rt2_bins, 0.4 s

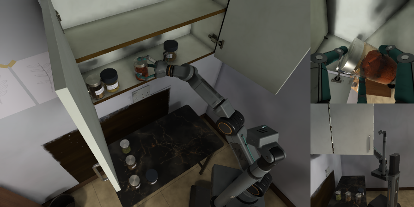R 381 715 785, 14 98 -13, -2 -13 -99, 79, tips 0 -45 147, 43 25 147, -43 24 147. Camera -375 459 1461, 61 15 -78, 23 -97 0

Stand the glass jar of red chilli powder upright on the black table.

0 123 90 136 128 128 128 140 128 128 128 126 127 127 130 127 127
